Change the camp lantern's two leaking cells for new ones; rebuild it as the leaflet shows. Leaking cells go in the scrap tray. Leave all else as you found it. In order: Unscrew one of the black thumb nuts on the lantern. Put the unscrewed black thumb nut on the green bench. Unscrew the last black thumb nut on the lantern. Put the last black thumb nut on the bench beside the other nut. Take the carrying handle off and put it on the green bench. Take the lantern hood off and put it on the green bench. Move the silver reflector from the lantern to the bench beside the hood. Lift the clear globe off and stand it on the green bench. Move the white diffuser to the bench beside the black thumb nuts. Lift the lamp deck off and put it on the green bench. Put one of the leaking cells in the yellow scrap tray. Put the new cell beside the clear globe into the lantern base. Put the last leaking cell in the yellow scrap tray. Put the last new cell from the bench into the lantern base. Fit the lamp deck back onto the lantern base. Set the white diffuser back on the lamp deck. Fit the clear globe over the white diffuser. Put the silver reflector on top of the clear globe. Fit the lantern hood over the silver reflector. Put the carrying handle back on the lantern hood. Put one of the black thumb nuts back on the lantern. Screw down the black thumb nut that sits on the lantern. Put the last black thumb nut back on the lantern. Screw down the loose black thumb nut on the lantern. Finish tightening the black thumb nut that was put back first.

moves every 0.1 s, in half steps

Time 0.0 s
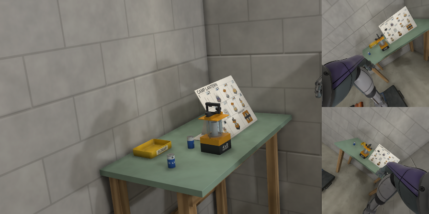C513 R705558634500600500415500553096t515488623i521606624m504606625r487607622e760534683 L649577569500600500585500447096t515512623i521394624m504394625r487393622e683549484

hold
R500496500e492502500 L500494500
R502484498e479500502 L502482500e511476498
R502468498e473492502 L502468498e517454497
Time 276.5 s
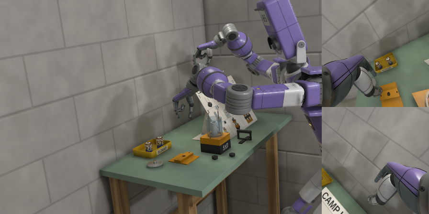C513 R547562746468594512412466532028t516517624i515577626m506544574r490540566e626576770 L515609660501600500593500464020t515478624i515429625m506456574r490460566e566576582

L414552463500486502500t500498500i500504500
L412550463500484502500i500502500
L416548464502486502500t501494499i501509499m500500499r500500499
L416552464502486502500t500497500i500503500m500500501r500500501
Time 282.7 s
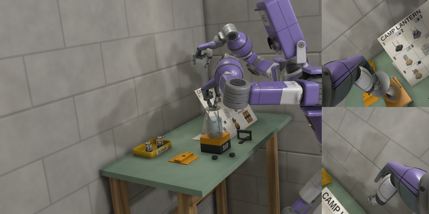C513 R547562746468594512411466532028t516517624i515577626m506544574r490540566e626576770 L551602676499600500581500441002t515466624i516443625m507455563r490457556e565572588

hold
hold
L500502500
L500510498
L500534498
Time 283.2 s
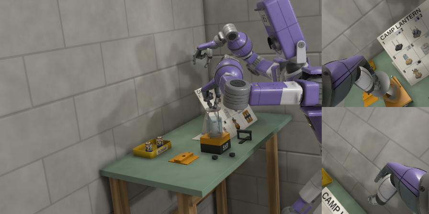C513 R547562746468594512412466532028t516517624i515577626m506544574r490540566e626576770 L551604676499600500581500441002t515466624i516443625m507455563r490457556e565573588

L500554500
L500552500
L500536500
L500518500
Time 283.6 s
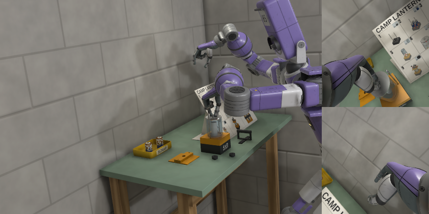C513 R547562746468594512412466532028t516517624i515577626m506544574r490540566e626576770 L552614676500600500581500441002t515466624i516443625m507455563r490457556e565579587

L500508500
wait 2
Lt501491497i501508497
Lt500499500i500501500
Lt500501500i500499500
Lt500501500i500499500
Lt500502500i500498500
Lt500503500i499497500
Lt500507500i499492500m500502503r500501504
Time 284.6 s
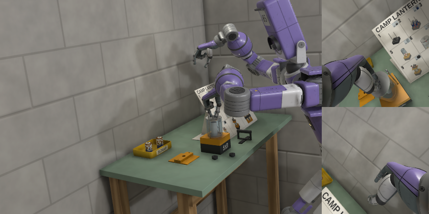C513 R547562746468594512412466532028t516517624i515577626m506544574r490540566e626576770 L551614676500600500581500441005t515468624i516440625m507455563r490457556e565580587

Lt500507500i499491500m500501504r500501505
Lt500507500i499492500m500501507r500501505
Li499495500m499500505r500501505
Lr500501505
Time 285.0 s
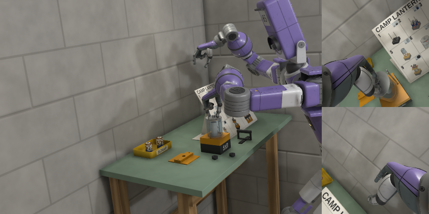C513 R547562746468594512412466532028t516517624i515577626m506544574r490540566e626576770 L551614676500600500581500441015t515475624i515432625m507457570r490459562e565580587

Lt500499500i500499500m500500505
L500490500t501490499i502508499m500500503r500500501
L500470500t501483496i502515496m500500498r500500497
L494448501t501489497i501511497m500500498r500500497
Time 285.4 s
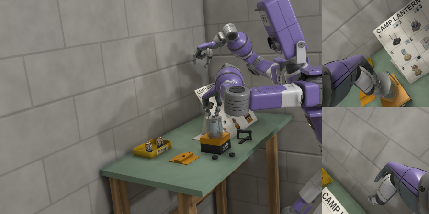C513 R547562746468594512411466532028t516517624i515577626m506544574r490540566e626576770 L551611676500600500581500441003t516466623i516439623m506457572r490459564e565578587

L483430503t500505501i500496501r500500499e502454511
L462444506t499520503i498481503m500500502r500500503
L438476511t499522503i498480503m500500502
L422516512i499487501m500500502
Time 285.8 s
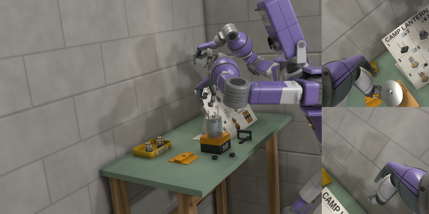C513 R547562746468594512412466532028t516517624i515577626m506544574r490540566e626576770 L543601677500600500581500441022t515479624i515426625m506457572r490460565e565572589

L412546508t500507500m500499502
L413564494
L419570475m500500501e499538487
L432572453e503536466
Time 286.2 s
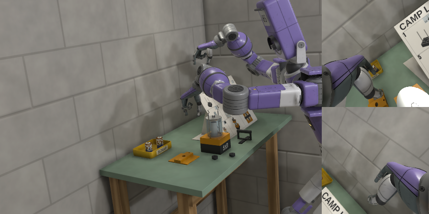C513 R547562746468594512412466532028t516517624i515577626m506544574r490540566e626576770 L525612676500600499581499441032t515485624i515421625m506456574r490459566e565579590

L442572435
L454572427
L466578429
L476586442500502500500
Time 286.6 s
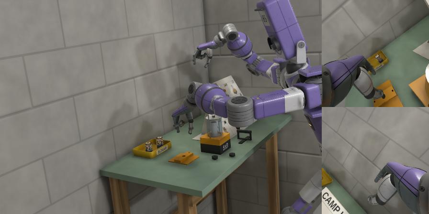C513 R547562746468594512412466532028t516517624i515577626m506544574r490540566e626576770 L515628661500600500581500441032t515485624i515421625m506457574r490459566e567589579

L480594457
L487588473e512540484
L494564489e508526493
L498536498
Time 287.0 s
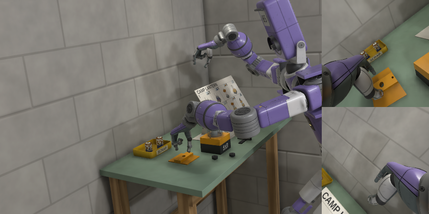C513 R547562746468594512411466532028t516517624i515577626m506544574r490540566e626576770 L512645655500600500580500440032t515485624i515421625m506457574r490459566e569597575

L500516500
L500506500
hold
hold
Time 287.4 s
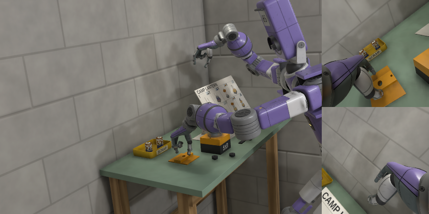C513 R547562746468594512412466532028t516517624i515577626m506544574r490540566e626576770 L512648655500600500580500440032t515485624i515421625m506457574r490459566e570598575

hold
L502518500t500499500i500501500
L502534498t500497500i500503500
L502528498t500495500i500505500
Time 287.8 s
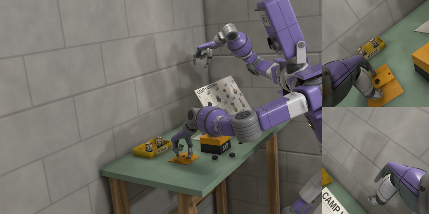C513 R547562746468594512411466532028t516517624i515577626m506544574r490540566e626576770 L512653655500600500580500440029t515484624i515423625m506457574r490459566e570600575

Lt500495500i500505500
Lt500496500i500505500
Lt500496500i500505500
Li500505500
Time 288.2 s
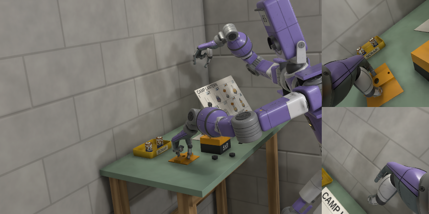C513 R547562746468594512412466532028t516517624i515577626m506544574r490540566e626576770 L512653655500600500580500440021t515479624i515428626m506457574r490459566e570601575

Lt500496500i500506500
Lt500501500i500506500
Lt500497499i501505499
Lt501490498i502510497m500500497r500500498
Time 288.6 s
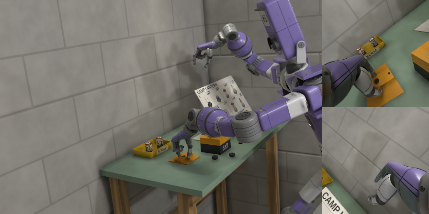C513 R547562746468594512412466532028t516517624i515577626m506544574r490540566e626576770 L512653655500600500580500440020t515479624i515431626m506457574r490459566e570601575

Lt501482496i502514496r500500497
Li502514496m500500497r500500497
Lt501483496i502515496m500500497r500500497
Lm500500497r500500497
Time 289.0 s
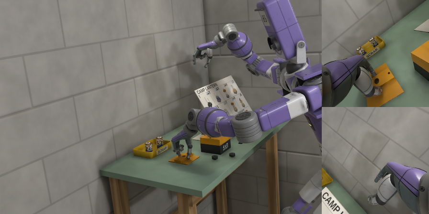C513 R547562746468594512412466532028t516517624i515577626m506544574r490540566e626576770 L512653655500600500580500440018t515477624i516432625m507457570r490459562e570601575

Lm500500497r500500497
Lm500500497r500500497
hold
L500498500t502481495i502517495m500500497r500499498
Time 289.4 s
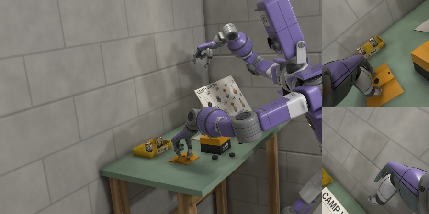C513 R547562746468594512412466532028t516517624i515577626m506544574r490540566e626576770 L512653655500600500580500440018t515477624i516432625m507457566r490459558e570601575

L500488500t502480495i502518495m500500497r500499498
L500472502t502479495i502519495m500499498
L500446500i503519494m500499498r500499499
L500422500t502480495m500499499
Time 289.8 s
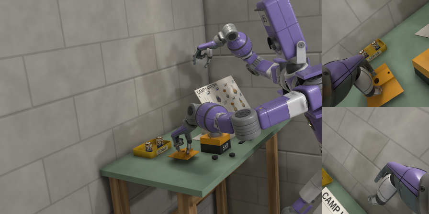C513 R547562746468594512411466532028t516517624i515577626m506544574r490540566e626576770 L512645655500600500580500440018t515476624i515431625m507456563r490458556e570599575

L498404500i503520494r500499499e491448496
L500400500e490442500
L500396500e494446501
L502396502e495446505
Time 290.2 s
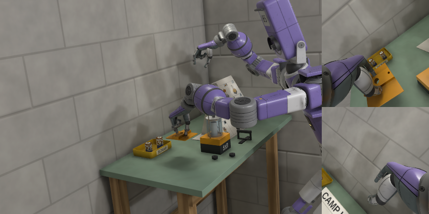C513 R547562746468594512412466532028t516517624i515577626m506544574r490540566e626576770 L512623655500600500580500440018t516477624i515432625m507455563r490457556e568587575

L509398506
L520400510500498500500
L541410521
L558426533
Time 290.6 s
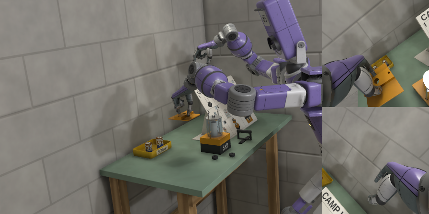C513 R547562746468594512412466532028t516517624i515577626m506544574r490540566e626576770 L519602658499600500581501441018t516477624i515432625m507455563r490457556e567576577

L573450540e498462518
L586468547e497470522
L592488550e497480524
L592500550
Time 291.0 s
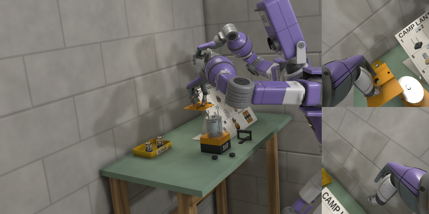C513 R547562746468594512412466532028t516517624i515577626m506544574r490540566e626576770 L537596668499600500581501441018t516477624i515432625m507455563r490457556e567570581

L586512547
L575522540
L550528527
L524530513
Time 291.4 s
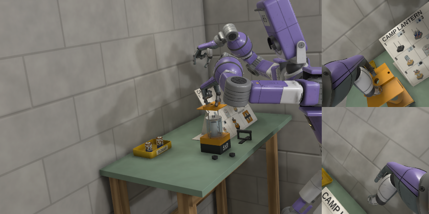C513 R547562746468594512412466532028t516517624i515577626m506544574r490540566e626576770 L551602676499600500581501441018t516477624i515432625m507455563r490457556e566570587

L507520504
hold
hold
L500500500
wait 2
L500502498500500498500
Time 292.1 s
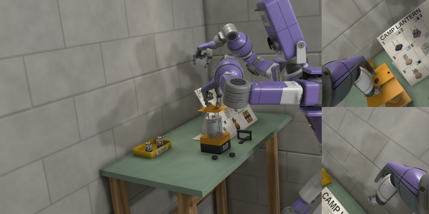C513 R547562746468594512412466532028t516517624i515577626m506544574r490540566e626576770 L551603676500600500581500441018t516477624i515432625m507455563r490457556e565572587

L499506496501502496500
L498512498
L500514500500502500500
L502510500
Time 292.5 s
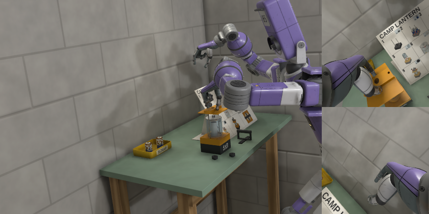C513 R547562746468594512412466532028t516517624i515577626m506544574r490540566e626576770 L551606675501600500580499440018t516477624i515432625m507455563r490457556e565574586

L500504500t500480495
hold
hold
L500502500
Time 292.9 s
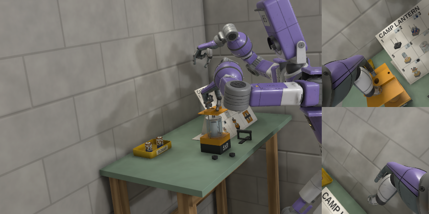C513 R547562746468594512412466532028t516517624i515577626m506544574r490540566e626576770 L551606675501600500580499440018t515477624i515432625m507455563r490457556e565574586

L502506500502500500500
L502508500
L500510500
L498506498
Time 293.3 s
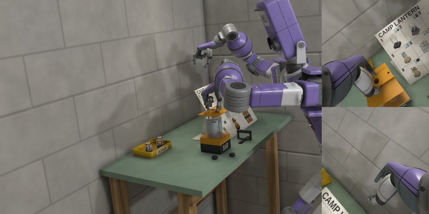C513 R547562746468594512412466532028t516517624i515577626m506544574r490540566e626576770 L551608676501600501580500440018t515477624i515432625m507455563r490457556e565575586

L498502498
L502500498
Le501494496
L502502502
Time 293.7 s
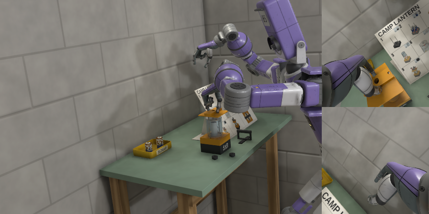C513 R547562746468594512412466532028t516517624i515577626m506544574r490540566e626576770 L552608675501600501580500440018t515476624i515431625m507455563r490457556e565575585

L501502504
L500502502
L498502500
L498502498
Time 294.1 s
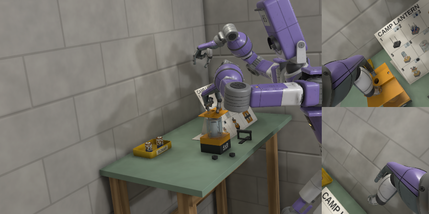C513 R547562746468594512411466532028t516517624i515577626m506544574r490540566e626576770 L551609676501600501580500440018t515477624i515432625m507455563r490457556e565575586

hold
hold
L500502500
hold
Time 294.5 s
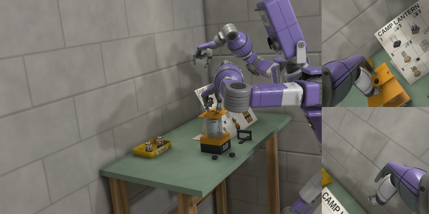C513 R547562746468594512412466532028t516517624i515577626m506544574r490540566e626576770 L551609676501600501580500440018t515477624i515432625m507455563r490457556e565575586

hold
hold
L502494500
L502490500
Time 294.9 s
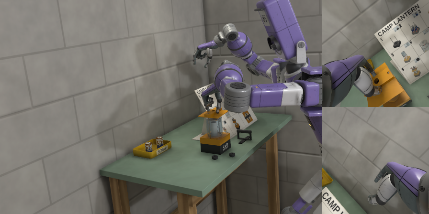C513 R547562746468594512412466532028t516517624i515577626m506544574r490540566e626576770 L552608676501600501580500440018t515477624i515431625m507455563r490457556e565575586

L500492500
hold
hold
L500500500498498500500
L500502500496496501500
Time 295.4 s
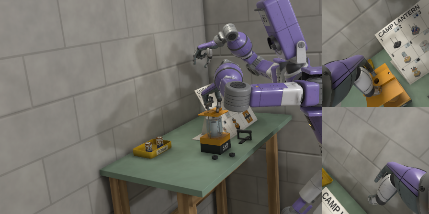C513 R547562746468594512412466532028t516517624i515577626m506544574r490540566e626576770 L551608675501600501580500440018t515477624i515432625m507455563r490457556e565574586

L502502500
L502502500
L502502502t502480494
hold
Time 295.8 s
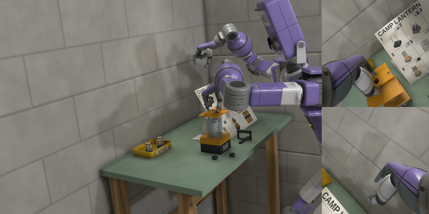C513 R547562746468594512412466532028t516517624i515577626m506544574r490540566e626576770 L552608676500600499581499441018t514477624i515432625m507455563r490457556e565574587

L498502502
hold
L498502498
hold
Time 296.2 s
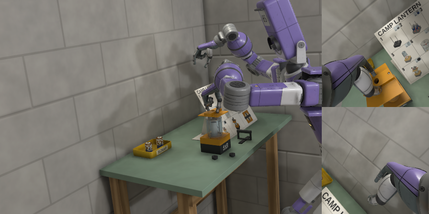C513 R547562746468594512412466532028t516517624i515577626m506544574r490540566e626576770 L551609676500600499581499441018t515477624i515432625m507455563r490457556e565574587

hold
L502500500
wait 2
L500500500
hold
L500502500
L500514500502500498500
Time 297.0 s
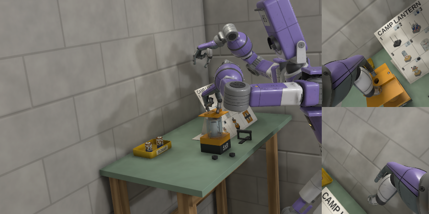C513 R547562746468594512412466532028t516517624i515577626m506544574r490540566e626576770 L552610676500600499581499441018t515477624i515432625m507455563r490457556e565575587

L498526500504498499500
L498520500
L500508500502500500500t503480495
hold
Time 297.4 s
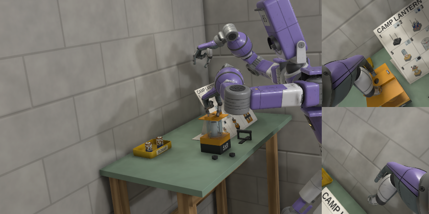C513 R547562746468594512412466532028t516517624i515577626m506544574r490540566e626576770 L551613676501600502581500442018t515477624i515432625m507455563r490457556e565578586

hold
L500502500t501485496i502515496
Lt501495499i501505499
Lt500501500i500499500
Lt500501500i500499500
Lt500501500i500498500
Lt500502500i500498500
Lt500506500i500493500m500500502r500501502
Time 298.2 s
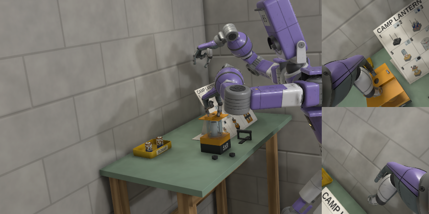C513 R547562746468594512412466532028t516517624i515577626m506544574r490540566e626576770 L551613676501600502581500442022t515480624i515429625m507455563r490457556e565578586

Lt500508500i500491500m500501506r500501505
Lt500507500i500491500r500501505
Lt500505500i501494500m500500506r500501506
Lm500500506r500501505
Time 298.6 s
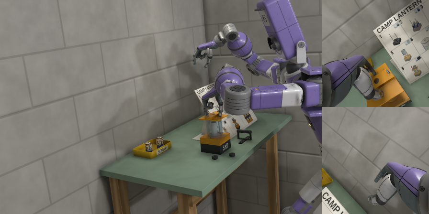C513 R547562746468594512412466532028t516517624i515577626m506544574r490540566e626576770 L551613676501600502581500442034t515487624i515420625m507456570r490459563e565578586

Lr500501504
L500498500t500496500i500502500
L500482500t500487499i500511499m500500499r500500499
L502464502t501485499i501514499m500500497r500500498
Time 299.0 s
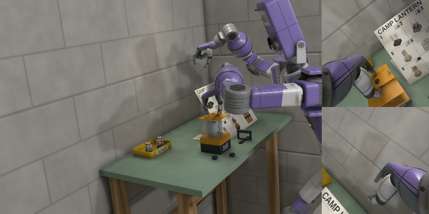C513 R547562746468594512411466532028t516517624i515577626m506544574r490540566e626576770 L551610676501600502581500442023t515480624i516426625m507456573r490460564e565577586

L509444506t500497501i500503501m500500498e502458511
L520436512t500518503i499482503m500500501r500500501e503450517
L540448525t499530501i499471501m500500503r500500502e501462533
L560476535t500524499i500477499r500500502
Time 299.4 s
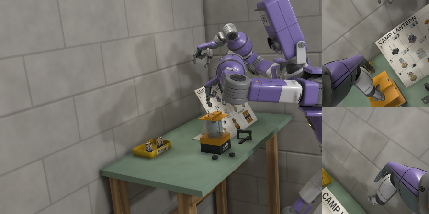C513 R547562746468594512412466532028t516517624i515577626m506544574r490540566e626576770 L558599680501600502581500442053t515499626i515406627m507456574r490460565e566568590

L571506544t500513498
L578526547
L576540547498500502500
L574548546e508488567
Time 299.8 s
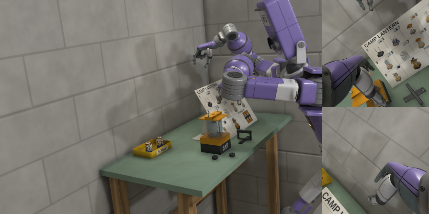C513 R547562746468594512411466532028t516517624i515577626m506544574r490540566e626576770 L574605690500600500581500442063t515507624i515401626m507456574r490460566e566568603

L571558544e514468560
L562568538e516474559
L551580529e511508555
Re506498501 L540586523e504546548
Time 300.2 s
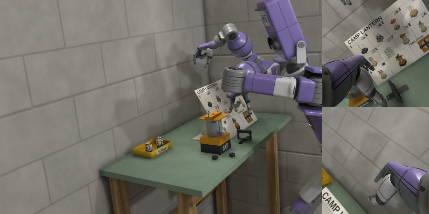C513 R547562746468594512412466532028t516517624i515577626m506544574r490540566e626576770 L587621697500600500581500442063t515507624i515401626m507456574r490460566e568565616

L525588516e499574533
Re498502500 L514586509500500500500e498600520
L507566504e500596508
L502544500e502570500
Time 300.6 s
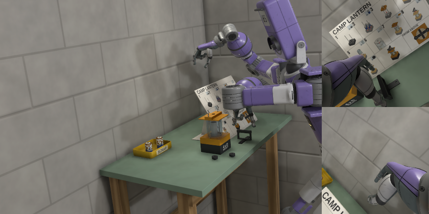C513 R547562746468594512411466532028t516517624i515577626m506544574r490540566e626576770 L590637699500600500581500442063t515507624i515401626m507456574r490460566e568583621

L500522500e502540498
Le502526498
hold
hold
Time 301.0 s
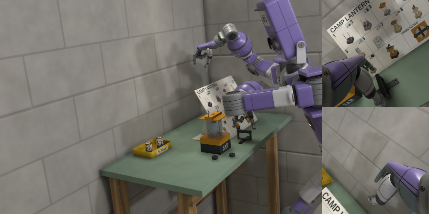C513 R547562746468594512412466532028t516517624i515577626m506544574r490540566e626576770 L590639699500600500581500442063t515507624i515401626m507456574r490460566e569590621

hold
L500522500498498500500t500497500i500501499e504530499
L500540500t500495501e509554498
L502532500t500498500i500498499e509548498
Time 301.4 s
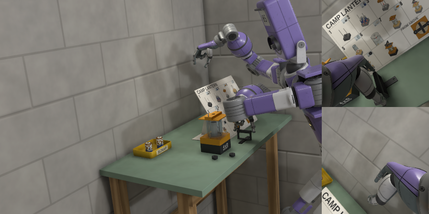C513 R547562746468594512412466532028t516517624i515577626m506544574r490540566e626576770 L590644699500600499582500443057t515503625i515406627m507456574r490460566e570595621

Lt500496500i500498499e505526497
Li500497498
Lt500496500
Lt500496500
